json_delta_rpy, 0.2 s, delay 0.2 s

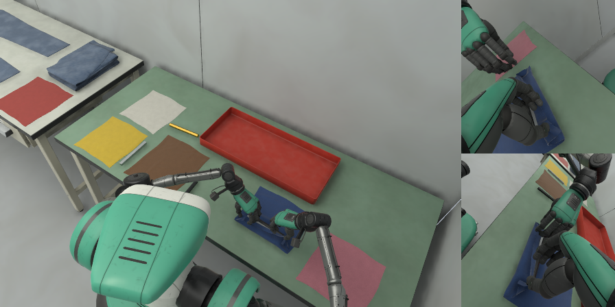R 448 -195 102, 1 0 -100, 16 99 0, 30, tips 15 24 124, 21 70 125, 4 69 125, -13 70 122, -27 72 109. L 465 -39 55, -1 -1 -100, 16 99 -1, 31, tips 15 -24 124, 21 -70 125, 4 -69 125, -13 -70 121, -28 -72 109. Base. Camera -202 -317 1274, 58 31 -76, 49 -87 3

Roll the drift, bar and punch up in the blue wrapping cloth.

{"right": {"position": {"x": -4.4, "y": 2.4, "z": -11.9}, "rotation": {"roll": -0.1, "pitch": -1.6, "yaw": 0.0}}, "left": {"position": {"x": -2.8, "y": -3.3, "z": -1.4}, "rotation": {"roll": -0.3, "pitch": -1.4, "yaw": 0.0}}}
